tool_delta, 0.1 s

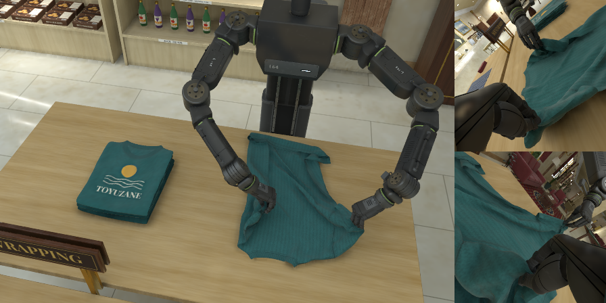R 150 1161 885, 7 99 -9, 100 -7 -3, 0, tips 13 30 105, 19 43 106, 3 41 107, -11 38 102, -23 40 92. L 439 1124 802, 0 100 0, 98 0 17, 0, tips 11 -38 104, 18 -40 105, 3 -41 107, -11 -38 102, -24 -40 92. Base. Camera 2055, 1 71 70, 100 -1 0

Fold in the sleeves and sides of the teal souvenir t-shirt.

R499516517498499496500t504537479i496479489m502488493r500500500l501500500 L500500500t507468480i497520489m502513492r500500500l500500500 B500500500
